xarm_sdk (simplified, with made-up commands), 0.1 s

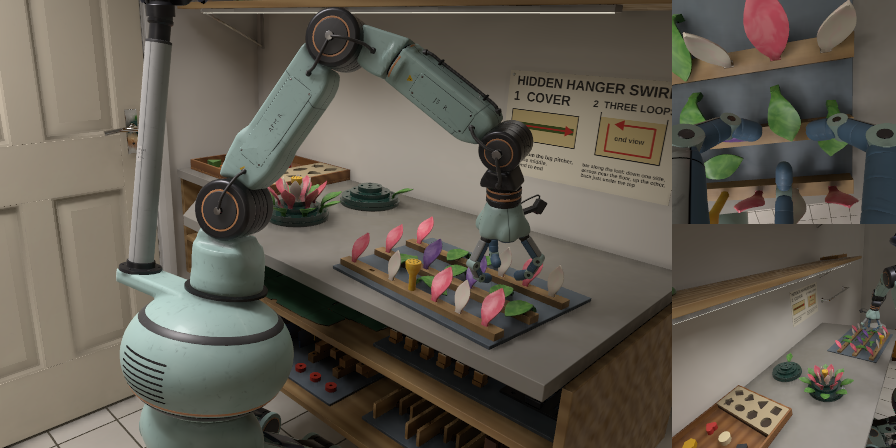R 172 -473 65, 16 -1 -99, -80 -59 -13, 48, tips 0 -32 133, 28 16 133, -28 16 133. Base. Camera -830 -818 499, 77 55 -32, 59 -81 2
arm.set_servo_cartesian([171.6, -472.7, 64.9, -172.7, -5.8, -54.6])
arm.set_gripper_position(287)
arm.move_thumb(0.0, -31.8, 132.7)
arm.move_index(27.9, 15.8, 133.1)
arm.move_middle(-27.8, 16.2, 133.0)
base.move(0.0, 0.0, 0.0)

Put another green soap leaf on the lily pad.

arm.set_servo_cartesian([173.7, -472.0, 56.8, -172.7, -5.8, -54.6])
arm.set_gripper_position(289)
arm.move_thumb(0.0, -31.6, 132.7)
arm.move_index(27.9, 15.7, 133.1)
arm.move_middle(-28.0, 16.2, 132.9)
base.move(0.0, 0.2, 0.0)
